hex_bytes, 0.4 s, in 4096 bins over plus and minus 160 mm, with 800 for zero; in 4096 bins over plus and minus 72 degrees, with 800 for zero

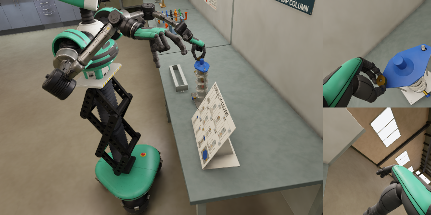R -7 340 756, 38 85 -37, 81 -50 -31, 96, tips 15 -10 123, 24 103 125, 6 103 125, -10 40 66, -22 39 59. L 169 662 1433, 0 100 0, -100 0 0, 16, tips 20 -30 124, 24 -67 126, 5 -54 124, -10 -41 57, -21 -40 52. Base. Camera 1740, -6 58 81, 99 11 0

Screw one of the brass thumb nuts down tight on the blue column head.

8008008008008008000008008008008008008008008008008008008008008008007FB7F37FE8147FFA03FDD7E68378188047F28038007CF8127F57EE7EA8008008008038027FF
